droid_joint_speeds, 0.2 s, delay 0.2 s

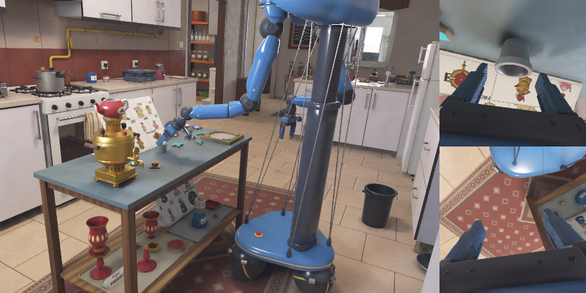R joints -12 -35 118 -1 -81 12, 209 -188 801, 5 0 -100, 0 100 0, 94. L joints 44 6 77 11 -44 -18, 468 557 814, 55 34 -76, -52 86 1, 78. Torso joints 747. Base. Camera -1014 1444 1330, 72 -63 -30, -65 -76 5

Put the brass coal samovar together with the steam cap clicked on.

[-0.02, 0.01, -0.01, 0.00, -0.01, 0.02, 0.00, -0.01, 0.02, -0.04, 0.00, 0.02, 0.00, 0.17, 0.000, 0.000, 0.000, 0.00]
